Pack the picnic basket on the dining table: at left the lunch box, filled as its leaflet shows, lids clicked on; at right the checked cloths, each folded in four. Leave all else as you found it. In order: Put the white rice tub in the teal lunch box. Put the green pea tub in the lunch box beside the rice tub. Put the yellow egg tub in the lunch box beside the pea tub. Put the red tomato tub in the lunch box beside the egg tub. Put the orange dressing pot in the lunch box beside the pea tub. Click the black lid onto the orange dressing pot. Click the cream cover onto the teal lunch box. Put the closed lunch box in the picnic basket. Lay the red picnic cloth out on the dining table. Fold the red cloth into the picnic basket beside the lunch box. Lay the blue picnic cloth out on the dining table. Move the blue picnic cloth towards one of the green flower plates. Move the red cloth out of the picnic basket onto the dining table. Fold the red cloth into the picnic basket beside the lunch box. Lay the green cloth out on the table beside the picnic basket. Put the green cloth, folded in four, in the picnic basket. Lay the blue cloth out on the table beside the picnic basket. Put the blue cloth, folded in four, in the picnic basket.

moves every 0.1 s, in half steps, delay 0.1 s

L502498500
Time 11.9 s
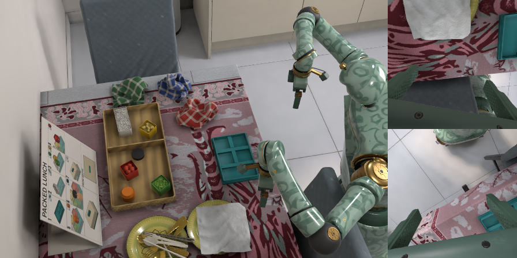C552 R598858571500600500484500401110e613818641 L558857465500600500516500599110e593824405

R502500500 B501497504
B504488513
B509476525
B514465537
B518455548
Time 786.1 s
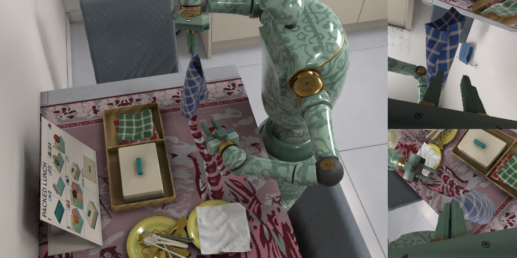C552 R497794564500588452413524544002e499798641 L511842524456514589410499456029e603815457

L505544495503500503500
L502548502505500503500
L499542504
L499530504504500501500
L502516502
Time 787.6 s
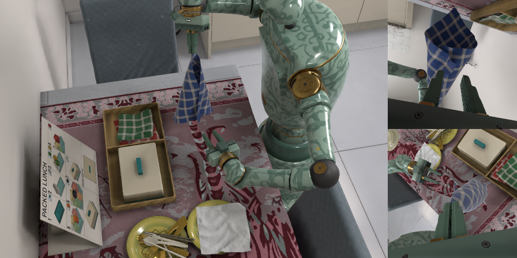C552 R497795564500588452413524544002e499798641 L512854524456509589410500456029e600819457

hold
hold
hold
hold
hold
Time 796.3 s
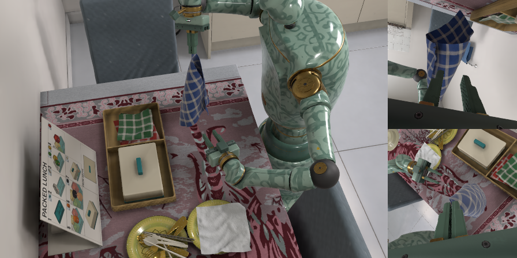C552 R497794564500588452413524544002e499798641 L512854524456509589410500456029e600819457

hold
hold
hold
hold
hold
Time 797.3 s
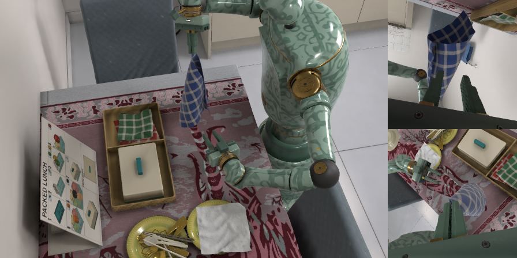C552 R497794564500588452413524544002e499798641 L512854524456509589410500456029e600819457

hold
hold
hold
hold
hold
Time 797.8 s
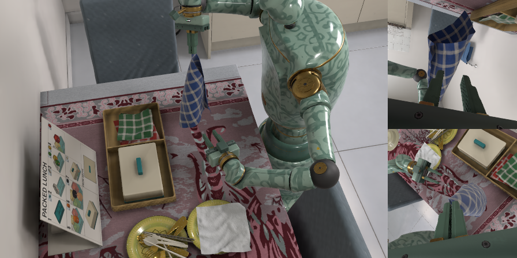C552 R497794564500588452413524544002e499798641 L512854524456509589410500456029e600819457

hold
hold
hold
hold
hold
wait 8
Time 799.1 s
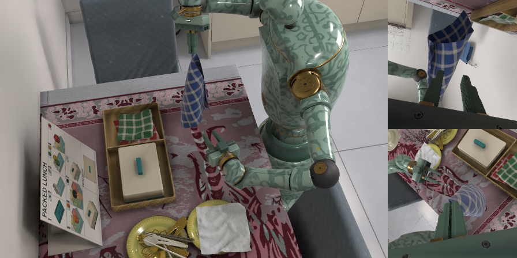C552 R497794564500588452413524544002e499798641 L512854524456509589410500456029e600819457

hold
hold
hold
hold
hold
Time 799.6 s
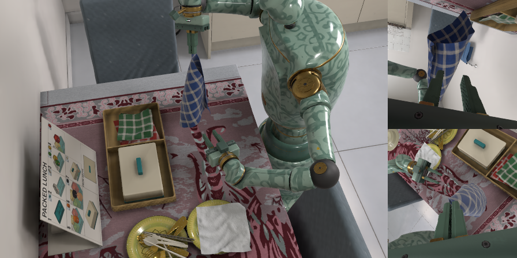C552 R497794564500588452413524544002e499798641 L512854524456509589410500456029e600819457

hold
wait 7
L503500507498502500500
L503502515496504499500
L503504523496506499500
L504506528496508499497
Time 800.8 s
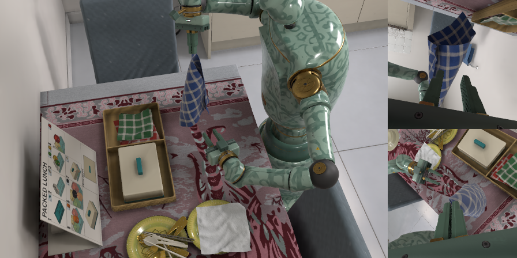C552 R497794564500588452413524544002e499798641 L512855527458511590409500458029e599819457

L505508536495510497500
L505508542493512496500
L507508544493514496500
L507510542493512496500
L508510539492510498500
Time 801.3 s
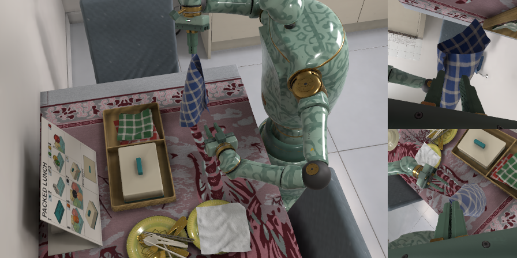C552 R497794564500588452413524544002e499798641 L513858537468517593405500468026e593821457

L507506532494510499500
L505504524496508499500
L503504517496504499500
L502502509498502500500
hold
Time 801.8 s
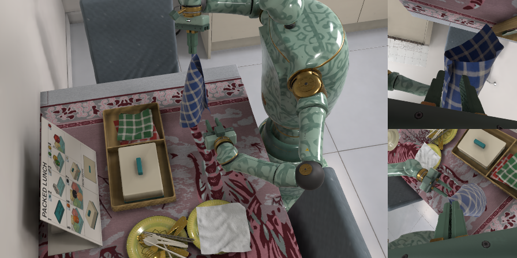C552 R497794564500588452413524544002e499798641 L515859543474521594404500474026e589822458

hold
L500498500
hold
L502498502
L500500508500498500500
L501500516500494500497
L501500525500488500500
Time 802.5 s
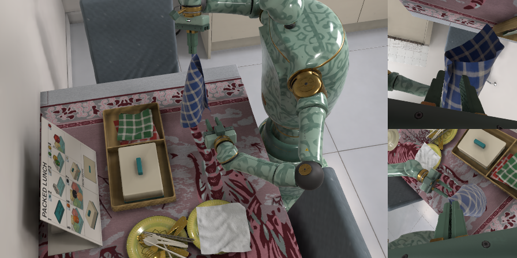C552 R497795564500588452413524544002e499798641 L515859545472521594404500472023e589823458

L500500531500486500500
L499500533500486500500e492498500
L497502532500488498500e487502501
L496502530500492500500
L494502527500496500497
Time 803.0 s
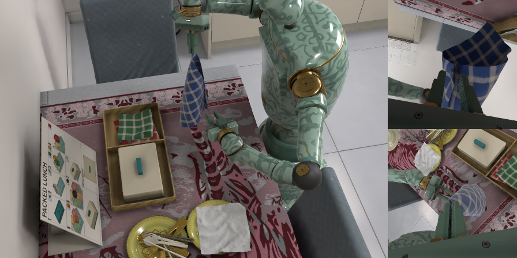C552 R497794565500588452413524544002e499798641 L514860553462521590408500462023e587824458

L493504523
L492504521
L492504519
L495502513
hold
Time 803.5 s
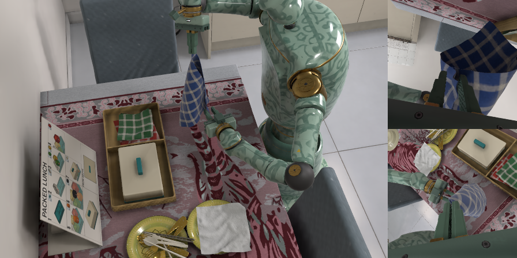C552 R497795564500588452413524544002e499798641 L512861558462521590408500461020e582826459

hold
hold
L500500500500500500494
hold
hold
L502498500
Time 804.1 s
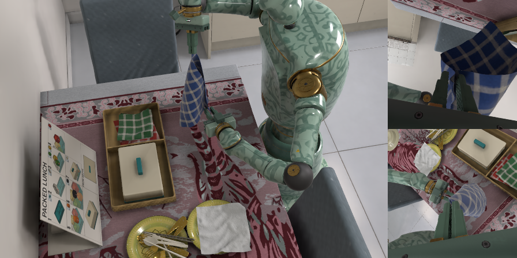C552 R497795564500588452413524544002e499798641 L512861558462521590408500461014e582826460

L502498500500500500495
hold
L500500500500500500497
hold
L502498500500500500507
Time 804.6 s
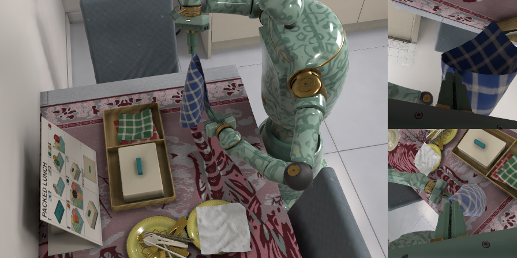C552 R497795564500588452413524544002e499798641 L512861558462521590408500461002e582826460

hold
hold
hold
L500500502500500500492
hold
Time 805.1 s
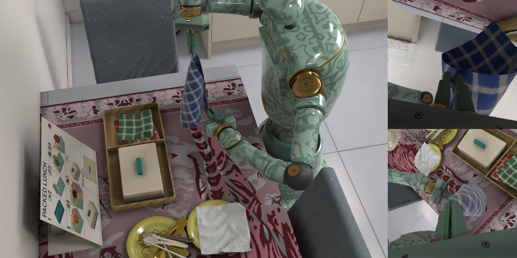C552 R497794564500588452413524544002e499798641 L512861558462521590408500461002e582826459

hold
hold
hold
hold
hold
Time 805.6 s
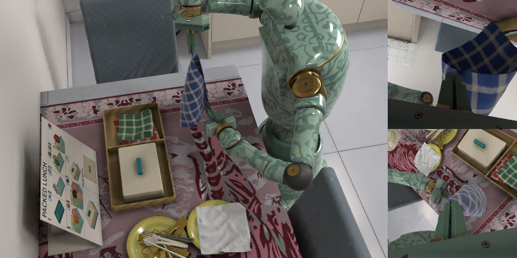C552 R497794564500588452413524544002e499798641 L512861558462521590408500461002e581826460

hold
hold
R499500504500504500500 L501494496498500500500
R498502508500508498500 L499488494494500499500
R498502512501514496500 L499482494491500496500
R495504515503518495500 L498478491489502496500
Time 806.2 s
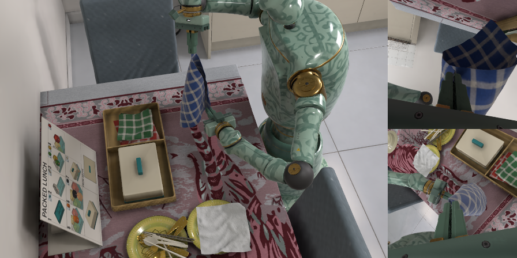C552 R497795566499588452417525549002e498798643 L512859557462525589408500461002e581822459

R492506519504524493500 L497474487487502495500
R491506523502528490500 L495470485485502493500
R493506525502530490500 L495466485483502492500
R490506527502530490500 L495464485481502492500
R491508525504530491500 L495466485481502492500e495434503
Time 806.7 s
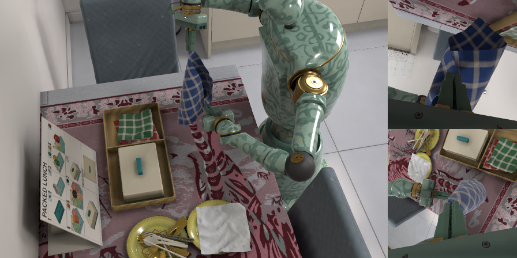C552 R494797572494589455434530569002e498796651 L510851553465540585407500462002e580808459

R491508525504530491500 L495466483483502492500e499448506
R491508525504530491500 L496466481483502494500e503462503
R493506525502530490500 L496464481481502494500e503468505
R493508525502530490500 L495466483481502492500e499474504
R491508525504530491500 L494466482483502492500e496472507
